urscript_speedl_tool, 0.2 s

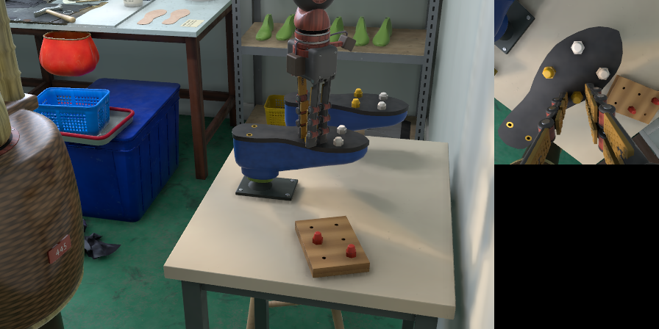R 108 540 1121, 0 100 0, 53 0 -85, 29. Camera 697, -1 48 88, 100 3 0

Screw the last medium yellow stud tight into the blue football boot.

speedl(in_tool([-0.010, 0.005, -0.075, 0.01, -0.02, -0.07]), a=5)
rq_move(199)
